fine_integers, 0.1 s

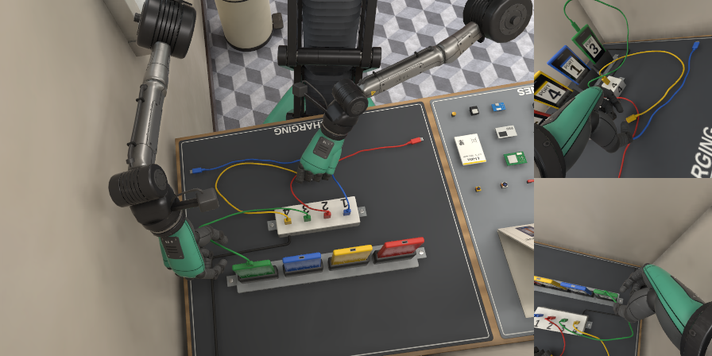R 635 -167 257, -27 35 -90, 96 5 -27, 13, tips 15 27 124, 15 67 125, 7 44 74, -10 41 66, -22 39 60. L 383 -34 48, -6 -14 -99, -92 38 0, 10, tips 18 -29 106, 18 -65 108, 6 -43 74, -9 -40 66, -21 -39 60. Base. Camera 771 2 1021, -34 -13 -93, -10 99 -10
63535,-16730,25715,-19035,-18973,-821,1287,1496,2720,12438,1499,6654,12533,671,4360,7360,-1002,4058,6577,-2159,3886,5968,38290,-3363,4812,16754,-24994,1245,951,1758,-2941,10634,1796,-6465,10825,640,-4320,7443,-946,-4009,6629,-2124,-3893,5989,0,0,0

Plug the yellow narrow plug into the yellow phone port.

63537,-16747,25696,-19032,-18974,-822,1271,1506,2697,12394,1470,6670,12512,665,4370,7382,-1007,4021,6604,-2136,3887,5981,38759,-3282,3401,17336,-25866,284,1092,1757,-2825,10639,1796,-6571,10823,639,-4321,7454,-947,-4011,6642,-2022,-3894,5965,0,3,0
